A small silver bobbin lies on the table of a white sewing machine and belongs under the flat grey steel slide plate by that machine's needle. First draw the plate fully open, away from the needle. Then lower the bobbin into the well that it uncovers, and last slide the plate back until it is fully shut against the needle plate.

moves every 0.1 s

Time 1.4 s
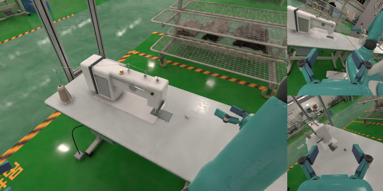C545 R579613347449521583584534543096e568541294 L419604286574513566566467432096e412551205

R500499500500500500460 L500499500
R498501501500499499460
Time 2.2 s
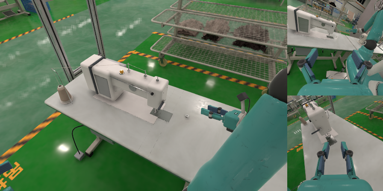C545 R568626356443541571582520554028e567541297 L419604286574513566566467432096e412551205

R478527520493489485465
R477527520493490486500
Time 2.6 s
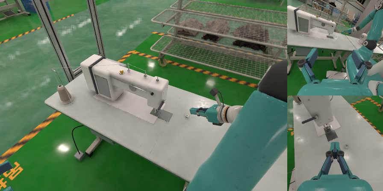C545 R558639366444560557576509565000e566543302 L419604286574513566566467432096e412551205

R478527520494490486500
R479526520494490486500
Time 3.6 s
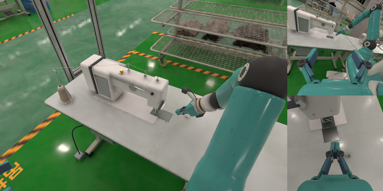C545 R547653376453579539564500577000e563548313 L419604286574513566566467432096e412551205

hold
hold
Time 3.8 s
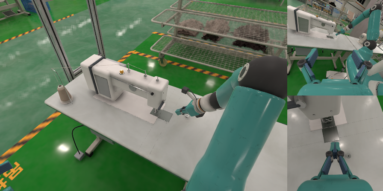C545 R547653376453579539564500577000e563548313 L419604286574513566566467432096e412551205

hold
hold
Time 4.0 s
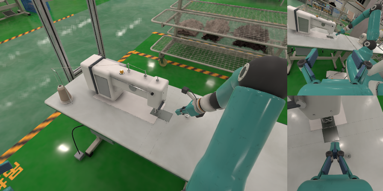C545 R547653376453579539564500577000e563548313 L419604286574513566566467432096e412551205

R501498499
hold
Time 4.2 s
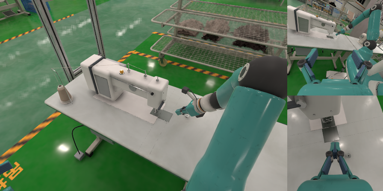C545 R547653376453579539564500577000e563548313 L419604286574513566566467432096e412551205

hold
R500499500
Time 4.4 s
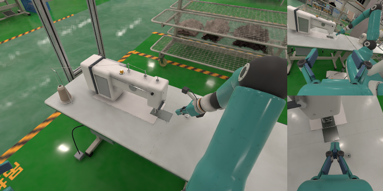C545 R547653376453579539564500577000e563548313 L419604286574513566566467432096e412551205

R496502503
R491506507
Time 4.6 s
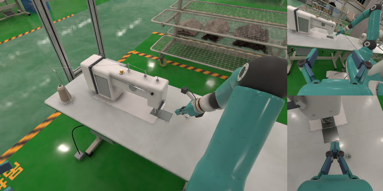C545 R546653377453579539564500577000e563548313 L419604286574513566566467432096e412551205

R484513512
R480517516500499500500
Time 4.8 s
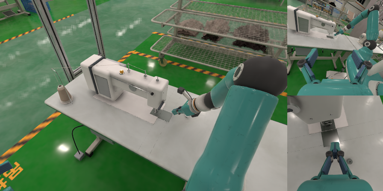C545 R542657380452579539564500577000e563550316 L419604286574513566566467432096e412551205

R483517513
R489514509
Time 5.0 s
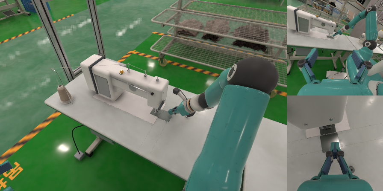C545 R540660382452579539563500578000e563553320 L419604286574513566566467432096e412551205

R494512504
R497509503
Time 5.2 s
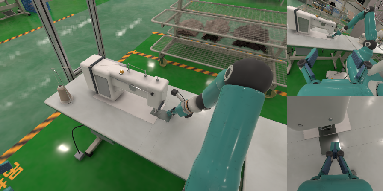C545 R538664383452579539563500578000e562556323 L419604286574513566566467432096e412551205

R499505501
hold
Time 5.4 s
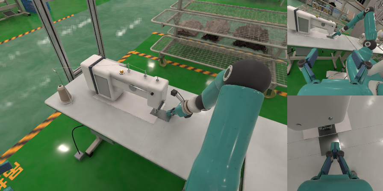C545 R538664384452579539563500577000e562556324 L419604286574513566566467432096e412551206

hold
R505502498
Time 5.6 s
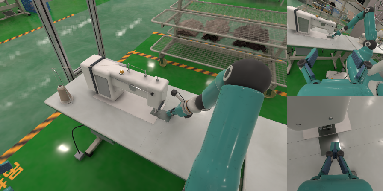C545 R538664384452579539563500578000e563556324 L419604286574513566566467432096e412551206

R512501494
R521501489
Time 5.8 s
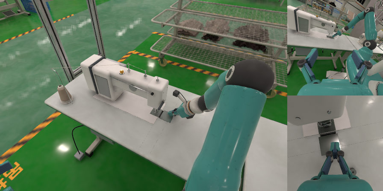C545 R541664382452578539563500578000e564556323 L419604286574513566566467432096e412551205

R526501486
R526501486
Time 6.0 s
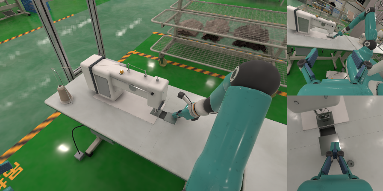C545 R546664379452578539563500578000e566556321 L419604286574513565566467432096e412551205

R523501488
R517502491
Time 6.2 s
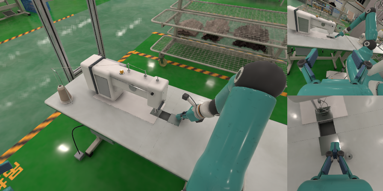C545 R550664377452578539563500578000e567555320 L419604286574513565566467432096e412551205

R512502494
R507502497
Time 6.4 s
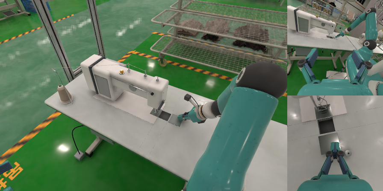C545 R552664376452578539563500578000e568555319 L419604286574513565566467432096e412551205

R506502497
hold
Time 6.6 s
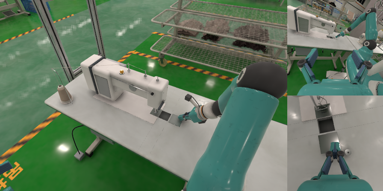C545 R553664375452578539563500578000e569555319 L419604286574513566566467432096e412551205

hold
hold
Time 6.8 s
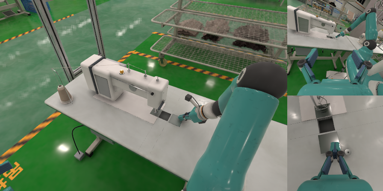C545 R553664375452578539563500578000e569555319 L419604286574513566566467432096e413551205

R504495499499501499531
R507488499499500499500
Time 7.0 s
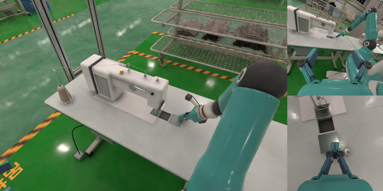C545 R553663375452578539563500577000e568555319 L419604286574513566566467432096e412551205

R516477499501497501500
R524471500503494504500
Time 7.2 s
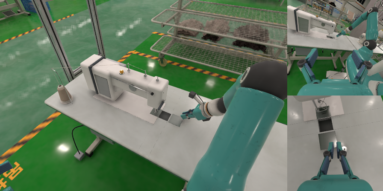C545 R557657375450577539561500579015e569553316 L419604286574513566566467432096e412551205

R531479501504491506500
R534490502504490507500
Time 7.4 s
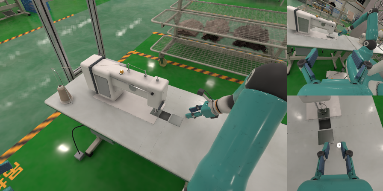C545 R562654375445575538557500582035e571554315 L419604286574513566566467432096e412551205

R527497501503492506500
R516499500502495504500
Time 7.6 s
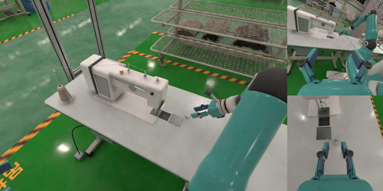C545 R569653375439571536551501586037e575558316 L419604286574513565566467432096e412551205

R507500500502497502500
hold
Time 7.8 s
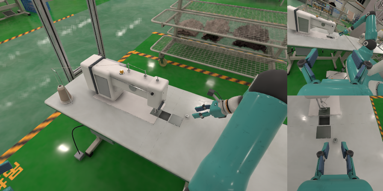C545 R571653375437569535549500587037e577559317 L419604286574513566566467432096e412551205

R501499501
hold
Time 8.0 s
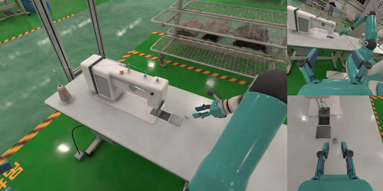C545 R571653376437569535549500587037e577560317 L419604286574513566566467432096e412551205

R500499500
hold
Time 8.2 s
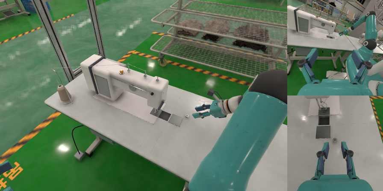C545 R571653376437569535549500587037e577560317 L419604286574513566566467432096e412551205

R499500500
R497502501
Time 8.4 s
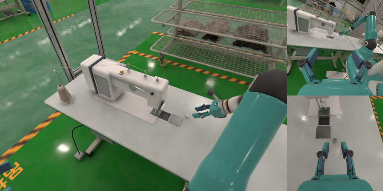C545 R571653376437569535549500587037e577560317 L419604286574513566566467432096e412551205

R493505503
R488510506
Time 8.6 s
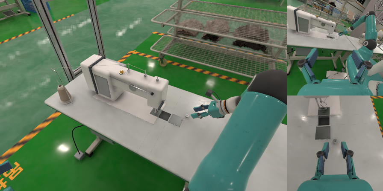C545 R568655377437569535549500587037e577560318 L419604286574513566566467432096e412551205

R485514509
R486514508
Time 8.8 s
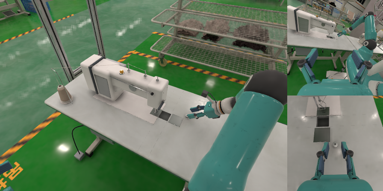C545 R566658378437569535549500587037e576562320 L419604286574513566566467432096e412551205

R489512506
R493509504
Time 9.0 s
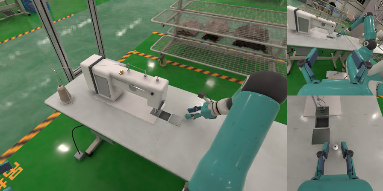C545 R563661380437569535549500587037e576563322 L419604286574513566566467432096e412551205

R496506503
R498503501
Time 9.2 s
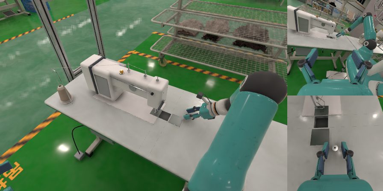C545 R562663381437569535549500587037e576565323 L419604286574513566566467432096e412551205

R499501500
hold
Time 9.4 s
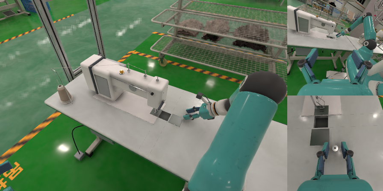C545 R562663381437569535549500587037e576565323 L419604286574513566566467432096e412551205

R500500500
hold
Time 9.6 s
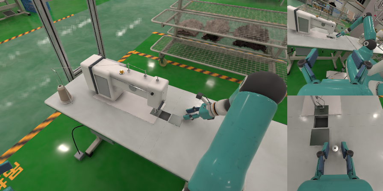C545 R562664381437569535549500587037e576565323 L419604286574513566566467432096e412551205

hold
R500498500500500500463
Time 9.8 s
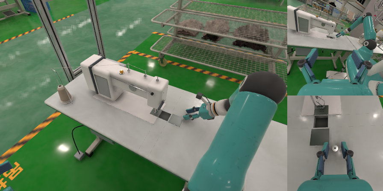C545 R562664381437569535549500587037e576565323 L419604286574513566566467432096e412551205

hold
hold
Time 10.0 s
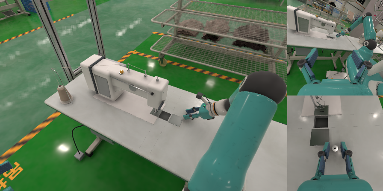C545 R562663381437569535549500587033e576565323 L419604286574513566566467432096e412551205

hold
hold
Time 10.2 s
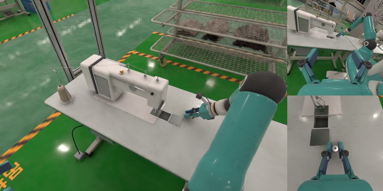C545 R562663381437569535549500587018e576565323 L419604286574513566566467432096e412551205

hold
hold
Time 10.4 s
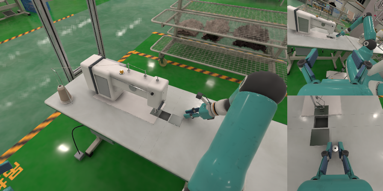C545 R562663381437569535549500587018e576565323 L419604286574513566566467432096e412551205

R499493499
R497486499
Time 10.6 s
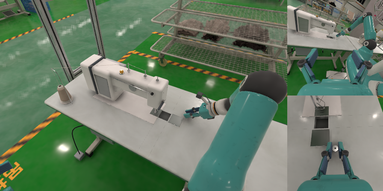C545 R561662380437569535549500587018e576564323 L419604286574513566566467432096e412551205

R487477497500502500500
R476474495500505500500
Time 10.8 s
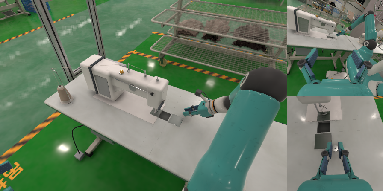C545 R558657380438569537551500586018e573560321 L419604286574513566566467432096e412551205

R463484495500508500500
R455498496500510500500
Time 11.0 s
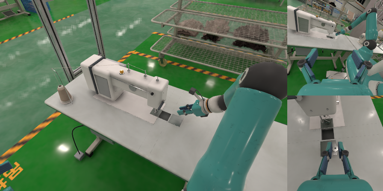C545 R549654379441569541557500582018e569555318 L419604286574513566566467432096e412551205

R457510499500508500500
R465515503500506500500
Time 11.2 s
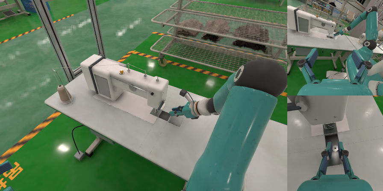C545 R540657379443570544561500579018e566553318 L419604286574513566566467432096e412551205

R477513504
R487508503500502500500
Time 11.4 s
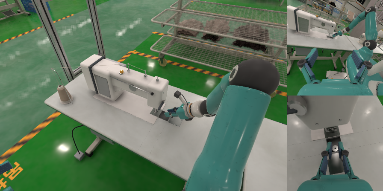C545 R536660380444570545563500578018e564555321 L419604286574513566566467432096e412551205

R494503501
R497501501
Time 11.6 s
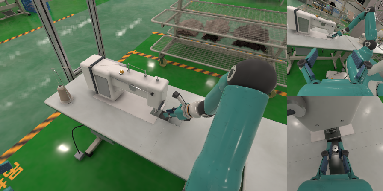C545 R534661380445570546564500577018e564555322 L419604286574513566566467432096e412551205

hold
hold
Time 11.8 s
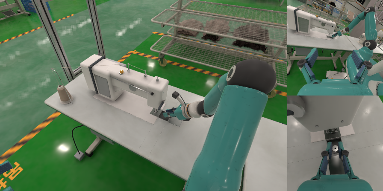C545 R534661381445570546564500577018e564556322 L419604286574513566566467432096e412551205

hold
R497500502
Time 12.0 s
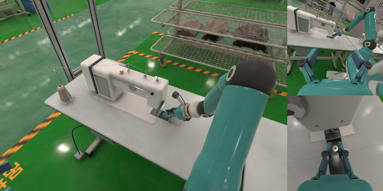C545 R534661381445570546564500577018e564556322 L419604286574513566566467432096e412551205

R494503504
R495507504
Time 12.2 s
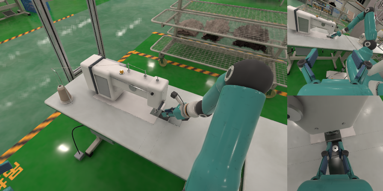C545 R533662382445570546563500577018e563556323 L419604286574513566566467432096e412551205

R498509502
R499509500
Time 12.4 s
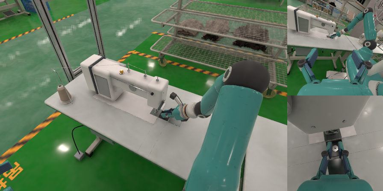C545 R532664382445570546563500577018e563558325 L419604286574513566566467432096e412551205

R500507500
R500504500
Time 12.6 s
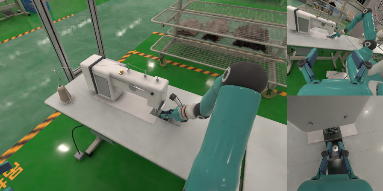C545 R532666382444569546563500577018e564559326 L419604286574513566566467432096e412551205

hold
hold
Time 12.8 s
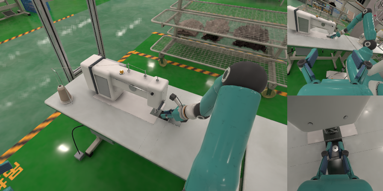C545 R532666382445569546563500577017e564560326 L419604286574513566566467432096e412551205

R501499499499500500510
R501497499499500500506
